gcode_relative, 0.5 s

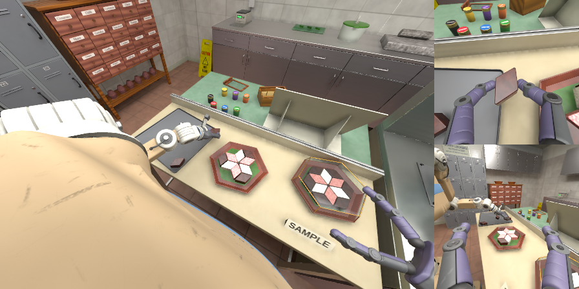R 326 -109 300, 17 98 -7, 98 -17 -2, 126, tips 0 -74 146, 0 74 147. L 427 426 74, 75 14 -64, 18 -98 0, 36, tips 0 26 146, 0 -26 146. Base. Head 44 52. Camera 68 52 631, 44 43 -79, 69 -72 0

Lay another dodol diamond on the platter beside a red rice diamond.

T1 G91 G1 X0.0 Y-0.6 Z-0.1
T2 G91 G1 X8.8 Y-96.5 Z-1.8 A0.0 B0.0 C-11.8 S21.1
